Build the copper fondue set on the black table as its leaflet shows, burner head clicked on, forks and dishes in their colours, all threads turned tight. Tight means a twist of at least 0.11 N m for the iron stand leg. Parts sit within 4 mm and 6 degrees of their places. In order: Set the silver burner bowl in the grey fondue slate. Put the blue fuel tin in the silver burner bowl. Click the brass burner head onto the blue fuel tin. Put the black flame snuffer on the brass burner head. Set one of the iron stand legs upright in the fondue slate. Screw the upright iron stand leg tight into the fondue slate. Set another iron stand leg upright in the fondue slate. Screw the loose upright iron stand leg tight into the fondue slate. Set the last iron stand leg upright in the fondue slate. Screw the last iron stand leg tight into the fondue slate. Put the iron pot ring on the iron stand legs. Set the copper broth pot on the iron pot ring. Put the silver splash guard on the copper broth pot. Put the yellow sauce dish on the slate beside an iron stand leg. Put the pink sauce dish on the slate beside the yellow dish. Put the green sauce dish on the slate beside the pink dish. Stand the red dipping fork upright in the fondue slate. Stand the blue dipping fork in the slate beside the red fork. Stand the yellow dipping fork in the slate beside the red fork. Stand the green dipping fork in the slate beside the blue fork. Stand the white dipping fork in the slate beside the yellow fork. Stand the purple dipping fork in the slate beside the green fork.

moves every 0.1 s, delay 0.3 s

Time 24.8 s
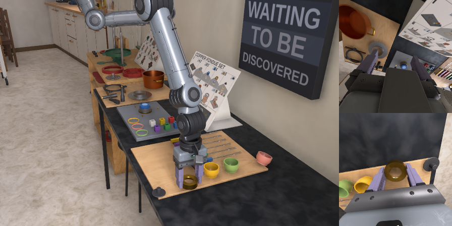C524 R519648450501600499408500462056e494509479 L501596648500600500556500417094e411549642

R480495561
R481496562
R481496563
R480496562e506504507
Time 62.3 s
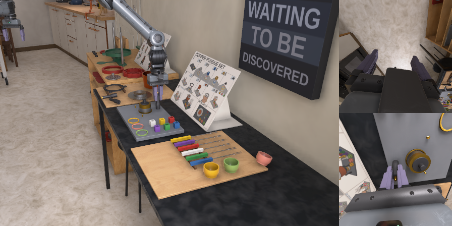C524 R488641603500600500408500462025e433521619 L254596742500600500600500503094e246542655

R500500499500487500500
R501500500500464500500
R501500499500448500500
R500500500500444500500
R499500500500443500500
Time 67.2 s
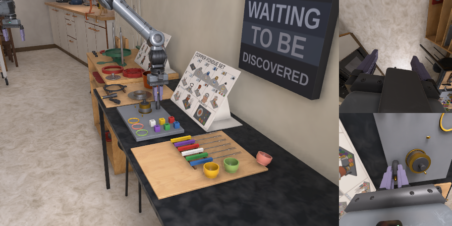C524 R488641603500600500408500462016e433521619 L254596742500600500600500503094e246542655

R500500500500500500509
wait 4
R500500500500487500500
R501500501500464500500
R501500500500448500500
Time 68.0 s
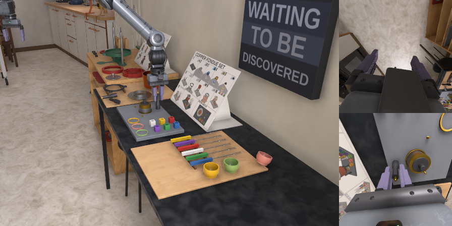C524 R488641603500600500408500462025e433521619 L254596742500600500600500503094e246542655

R500500500500443500500
R499500500500443500500
R500500500500444500500
R500500500501444500500
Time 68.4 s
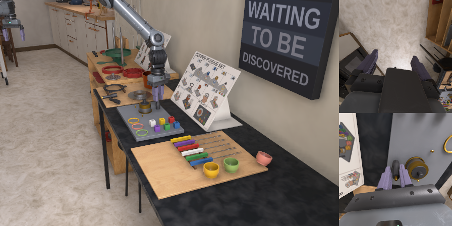C524 R489641603500600500444500417025e435517616 L254596742500600500600500503094e246542655

R500500500501444500500
R500500500500443500500
R501500500500443500500
R500500500500444500500
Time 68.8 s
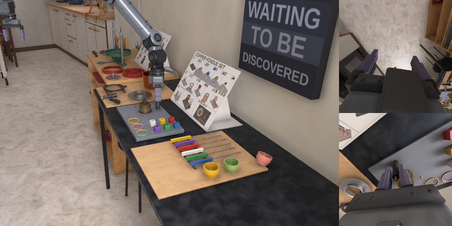C524 R488641603500600501527501404025e437514615 L254596742500600500600500503094e246542655

R499500500500444500500
R500500499500443500500
R500500500501443500500
R500500501500444500500
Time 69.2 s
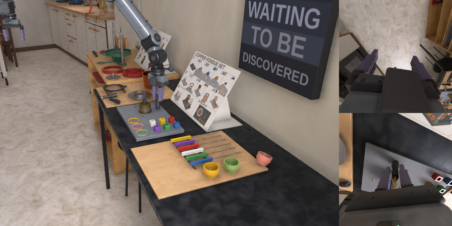C524 R488641603500600500591500459025e439512617 L254596742500600500600500503094e246542655

R500500500500444500500
R500500500500444500500
R500500500500443500500
R500500500500456500484
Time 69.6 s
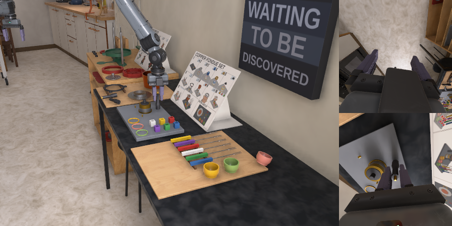C524 R488641603500600500590500544025e440512619 L254596742500600500600500503094e246542655

R500500500500480500500
hold
hold
hold
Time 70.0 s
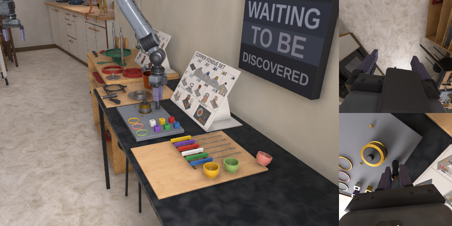C524 R488641603500600500539501592025e440512621 L254596742500600500600500503094e246542655

hold
R500500500500513500500
R500500500500536500500
R500500500500552500500
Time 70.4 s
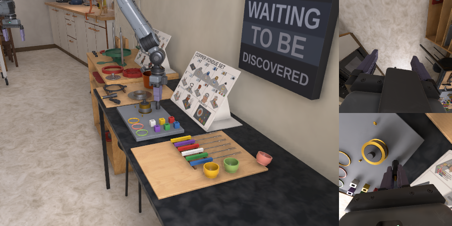C524 R488641603500600500538501592015e440512621 L254596742500600500600500503094e246542655

R500500500500556500500
R500500500500557500500
R500500500500557500500
R500500500500557500500
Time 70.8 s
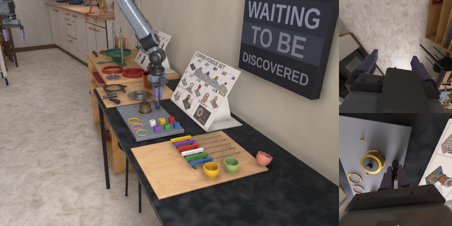C524 R488641603499600500588501547015e440512619 L254596742500600500600500503094e246542655

R500500500500556500500
R500500500500556500500
R501500500500556500500
R501500500500557500500
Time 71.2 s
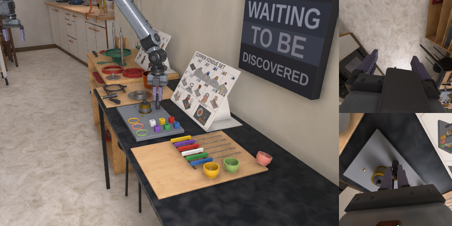C524 R488641603500600500593501462015e438512616 L254596742500600500600500503094e246542655

R501500500500557499500
R501500500500556500500
R501500500500556500500
R501500500500557500500
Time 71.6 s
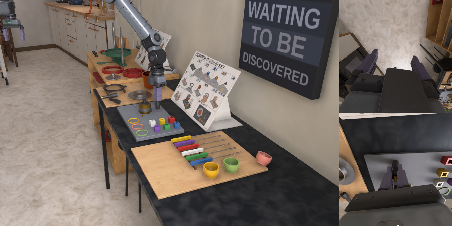C524 R488641603500600500530500405015e437514615 L254596742500600500600500503094e246542655

R501500500500557500500
R501500500500556499500
R501500500500556499500
R501500500500543500500e496513516
